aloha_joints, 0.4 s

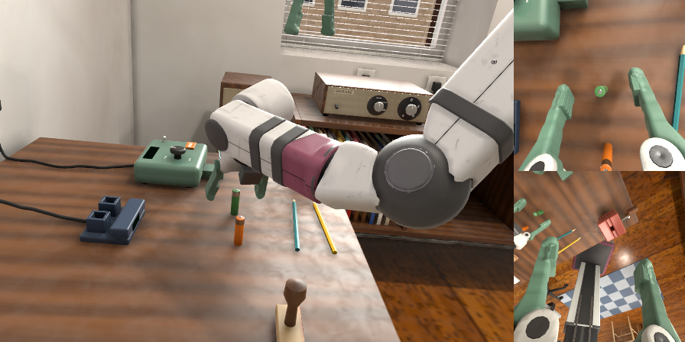R joints 87 -6 36 -164 115 -149, 525 59 1071, 0 0 -100, 0 -100 0, 100. L joints 9 32 83 -131 66 -34, 478 271 801, 46 -26 -85, -50 -87 0, 74. Torso joints 771. Camera 26 713 1111, 62 -68 -39, -70 -70 10
[0.162, 0.557, 1.451, -2.288, 1.148, -0.596, 0.74, 1.513, -0.096, 0.627, -2.860, 2.008, -2.609, 1.00, 0.771]

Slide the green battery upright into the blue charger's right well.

[0.160, 0.553, 1.441, -2.287, 1.140, -0.606, 0.21, 1.514, -0.096, 0.625, -2.860, 2.007, -2.609, 1.00, 0.771]
